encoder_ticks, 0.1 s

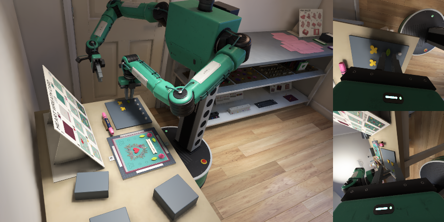R joints 35 79 -63 112 -36 33 1, 487 -281 944, 29 85 -44, -15 -41 -90, 31. L joints 69 5 -92 102 69 -91 -11, 421 -107 898, 0 -1 -100, -95 31 -1, 18. Torso joints 691. Base. Camera 1092 727 1666, -61 -50 -62, -71 69 14
2444,2943,1334,3327,1640,2429,2059,31,2836,2105,1005,3210,2828,1016,1926,18,691,0,0,2048

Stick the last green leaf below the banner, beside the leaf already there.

2444,2943,1334,3327,1640,2429,2059,31,2833,2105,1002,3207,2826,1019,1919,24,691,0,0,2048
